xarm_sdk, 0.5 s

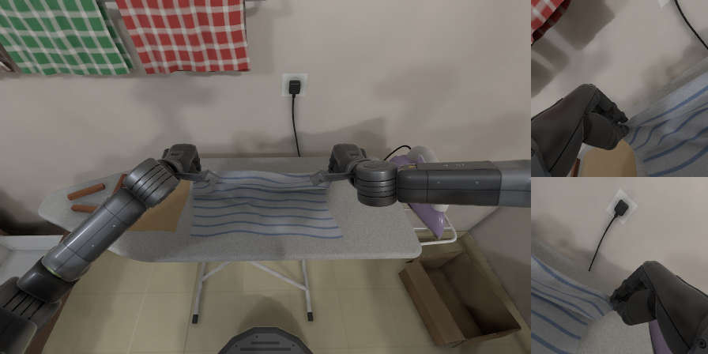R 512 -188 1002, 35 0 -94, 94 0 35, 0, tips 15 43 122, 22 47 125, 4 46 125, -12 47 122, -28 49 110. L 511 192 1002, 35 0 -94, -94 0 -35, 0, tips 16 -37 123, 21 -48 125, 4 -44 124, -12 -47 122, -27 -49 110. Base. Head 0 49. Camera 70 0 1480, 66 0 -75, 0 -100 0
right.set_servo_cartesian([512.2, -188.1, 1001.9, 159.4, -0.2, 89.9])
right.set_gripper_position(0)
right.move_thumb(14.6, 42.8, 121.6)
right.move_index(21.7, 47.3, 124.7)
right.move_middle(4.1, 46.1, 125.1)
right.move_ring(-12.4, 46.7, 122.0)
right.move_little(-28.0, 49.4, 109.5)
left.set_servo_cartesian([511.2, 192.3, 1001.9, -159.7, -0.2, -89.8])
left.set_gripper_position(0)
left.move_thumb(15.8, -37.2, 123.1)
left.move_index(21.4, -48.4, 125.1)
left.move_middle(3.7, -43.8, 123.6)
left.move_ring(-12.4, -47.2, 121.9)
left.move_little(-27.2, -48.8, 109.7)
base.move(0.0, 0.0, 0.0)
head.move(0.0, 48.8)

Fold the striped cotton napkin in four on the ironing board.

right.set_servo_cartesian([468.5, -191.2, 989.6, 154.4, -0.3, 89.9])
right.move_thumb(19.8, 72.4, 104.8)
right.move_index(17.9, 26.5, 113.7)
right.move_middle(4.9, 36.0, 118.8)
right.move_ring(-12.4, 47.5, 122.0)
right.move_little(-27.9, 49.4, 109.5)
left.set_servo_cartesian([468.1, 193.0, 989.8, -154.4, -0.1, -89.8])
left.move_thumb(20.1, -72.0, 104.5)
left.move_index(17.7, -26.4, 113.6)
left.move_middle(5.1, -37.1, 119.7)
left.move_ring(-12.4, -47.6, 121.9)
left.move_little(-27.1, -48.7, 109.7)
head.move(0.2, 48.8)
